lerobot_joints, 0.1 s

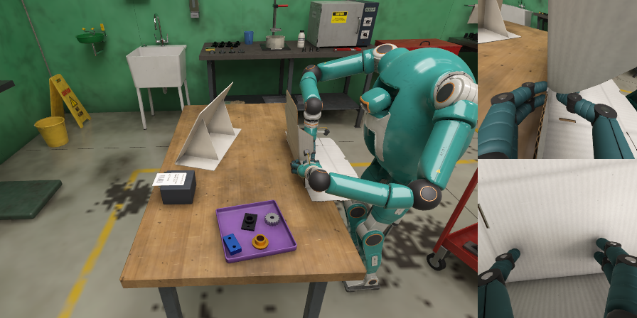R joints 76 35 -78 103 72 -82 -2, 382 -35 818, 0 0 -100, 6 100 0, 117, tips 0 -68 145, 12 67 147, -12 66 146. L joints 29 39 -21 86 112 -71 21, 436 107 864, -1 -94 -33, -98 -5 17, 12, tips 0 7 138, 12 -21 144, -12 -22 144. Torso joints 483. Base. Camera 710 1049 1495, -1 -84 -54, -100 2 -2
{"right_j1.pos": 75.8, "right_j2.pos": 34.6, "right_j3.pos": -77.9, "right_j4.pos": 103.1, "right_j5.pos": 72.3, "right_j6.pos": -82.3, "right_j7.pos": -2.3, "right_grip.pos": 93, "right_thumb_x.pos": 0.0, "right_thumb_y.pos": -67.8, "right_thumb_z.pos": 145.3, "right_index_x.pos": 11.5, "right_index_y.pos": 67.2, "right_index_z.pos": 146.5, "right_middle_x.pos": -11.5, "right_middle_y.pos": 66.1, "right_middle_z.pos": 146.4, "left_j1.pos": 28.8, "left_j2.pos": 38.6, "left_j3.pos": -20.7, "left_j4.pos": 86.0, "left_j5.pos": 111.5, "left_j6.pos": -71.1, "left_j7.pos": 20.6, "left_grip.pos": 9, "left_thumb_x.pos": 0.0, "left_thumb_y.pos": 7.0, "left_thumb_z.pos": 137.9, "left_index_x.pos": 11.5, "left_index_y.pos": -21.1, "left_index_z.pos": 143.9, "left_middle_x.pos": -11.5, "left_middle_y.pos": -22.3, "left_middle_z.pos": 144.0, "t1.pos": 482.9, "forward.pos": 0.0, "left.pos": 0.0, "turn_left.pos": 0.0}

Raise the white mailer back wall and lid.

{"right_j1.pos": 74.8, "right_j2.pos": 34.8, "right_j3.pos": -78.3, "right_j4.pos": 102.4, "right_j5.pos": 71.4, "right_j6.pos": -81.0, "right_j7.pos": -2.9, "right_grip.pos": 82, "right_thumb_x.pos": 0.0, "right_thumb_y.pos": -54.8, "right_thumb_z.pos": 148.3, "right_index_x.pos": 11.5, "right_index_y.pos": 60.3, "right_index_z.pos": 148.4, "right_middle_x.pos": -11.5, "right_middle_y.pos": 60.6, "right_middle_z.pos": 148.2, "left_j1.pos": 31.7, "left_j2.pos": 41.2, "left_j3.pos": -20.8, "left_j4.pos": 81.4, "left_j5.pos": 110.4, "left_j6.pos": -76.0, "left_j7.pos": 14.4, "left_grip.pos": 25, "left_thumb_x.pos": 0.0, "left_thumb_y.pos": 26.7, "left_thumb_z.pos": 145.4, "left_index_x.pos": 11.5, "left_index_y.pos": -25.9, "left_index_z.pos": 147.0, "left_middle_x.pos": -11.5, "left_middle_y.pos": -25.8, "left_middle_z.pos": 146.9, "t1.pos": 482.3, "forward.pos": 0.2, "left.pos": 0.3, "turn_left.pos": 0.0}
